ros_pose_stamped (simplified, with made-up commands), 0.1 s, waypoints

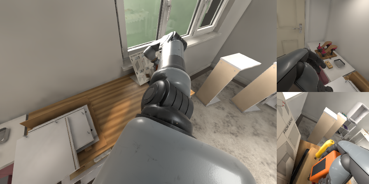R 247 -828 929, 2 -6 -100, -80 -61 2, 37, tips 5 21 122, 26 71 125, 6 77 125, -14 68 121. L 522 168 1137, 52 -48 -71, -68 -74 0, 49, tips 17 -14 124, 27 -80 125, 6 -80 125, -16 -81 121. Base. Head -64 49. Camera 85 -71 1486, 28 -59 -76, -90 -43 0
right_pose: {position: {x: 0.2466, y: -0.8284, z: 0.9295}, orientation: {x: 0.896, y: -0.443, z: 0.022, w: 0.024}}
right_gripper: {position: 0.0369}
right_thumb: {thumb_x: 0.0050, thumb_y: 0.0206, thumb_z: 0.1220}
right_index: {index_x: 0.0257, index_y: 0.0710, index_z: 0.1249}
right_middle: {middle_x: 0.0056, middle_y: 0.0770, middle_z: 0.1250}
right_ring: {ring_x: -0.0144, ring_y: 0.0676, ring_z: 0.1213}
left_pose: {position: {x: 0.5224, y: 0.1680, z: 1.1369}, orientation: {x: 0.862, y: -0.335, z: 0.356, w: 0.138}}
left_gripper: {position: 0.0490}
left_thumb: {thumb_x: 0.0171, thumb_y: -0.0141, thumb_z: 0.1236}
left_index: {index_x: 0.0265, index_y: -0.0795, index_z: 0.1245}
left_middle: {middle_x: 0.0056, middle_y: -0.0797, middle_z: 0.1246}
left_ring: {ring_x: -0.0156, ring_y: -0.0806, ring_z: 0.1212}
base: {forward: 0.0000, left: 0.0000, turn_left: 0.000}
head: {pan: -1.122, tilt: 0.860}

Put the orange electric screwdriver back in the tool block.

right_pose: {position: {x: 0.2460, y: -0.8266, z: 0.9293}, orientation: {x: 0.896, y: -0.443, z: 0.025, w: 0.027}}
right_gripper: {position: 0.0405}
right_thumb: {thumb_x: 0.0010, thumb_y: 0.0196, thumb_z: 0.1210}
right_index: {index_x: 0.0257, index_y: 0.0731, index_z: 0.1250}
right_middle: {middle_x: 0.0056, middle_y: 0.0808, middle_z: 0.1251}
right_ring: {ring_x: -0.0143, ring_y: 0.0696, ring_z: 0.1212}
left_pose: {position: {x: 0.5218, y: 0.1691, z: 1.1370}, orientation: {x: 0.862, y: -0.333, z: 0.357, w: 0.139}}
left_gripper: {position: 0.0491}
left_thumb: {thumb_x: 0.0171, thumb_y: -0.0141, thumb_z: 0.1237}
left_index: {index_x: 0.0265, index_y: -0.0788, index_z: 0.1246}
left_middle: {middle_x: 0.0056, middle_y: -0.0799, middle_z: 0.1246}
left_ring: {ring_x: -0.0159, ring_y: -0.0809, ring_z: 0.1212}
base: {forward: 0.0000, left: 0.0000, turn_left: -0.001}
head: {pan: -1.108, tilt: 0.860}
